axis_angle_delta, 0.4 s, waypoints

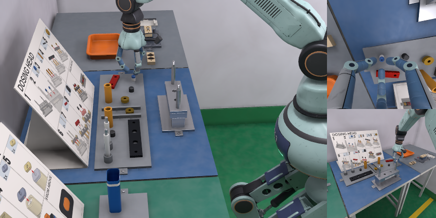R 511 -263 50, 0 0 -100, 60 80 0, 26, tips 0 -21 147, 18 11 147, -18 11 147. Camera 457 1102 811, -3 -82 -56, -100 3 1

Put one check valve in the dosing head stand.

position: -0.1 0.0 -2.6; rotation: 0.26 0.55 -0.79 0.4; gripper: 2.6; thumb: 0.0 0.0 0.0; index: 0.0 0.0 0.0; middle: 0.0 0.0 0.0
